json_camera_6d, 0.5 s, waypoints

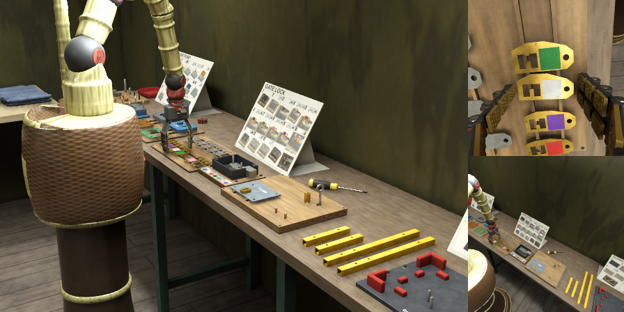R -231 -38 2482, 1 94 33, -89 15 -42, 93. Base. Camera 801, -1 -94 -33
{"arm": {"position": [-0.231, -0.038, 2.482], "rotation": [0.451, 0.291, -0.843, -0.892, 0.153, -0.425], "gripper": 0.093}, "base": [0.000, 0.000, 0.000]}

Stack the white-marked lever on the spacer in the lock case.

{"arm": {"position": [-0.230, -0.038, 2.482], "rotation": [0.448, 0.295, -0.844, -0.894, 0.154, -0.421], "gripper": 0.074}, "base": [0.000, 0.000, 0.000]}
